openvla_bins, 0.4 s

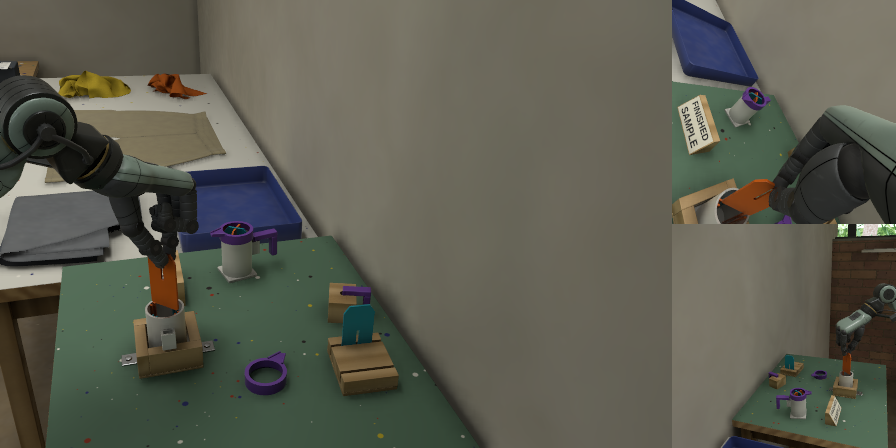R -232 38 823, 11 89 45, 57 -42 70, 0, tips 19 48 148, 22 63 150, 8 54 76, -14 51 67. Base. Camera 597, 5 -89 -45

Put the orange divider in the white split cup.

127 132 130 129 127 128 0 129 128 128 128 128 128 128 128 128 128 128 128 128 128 128
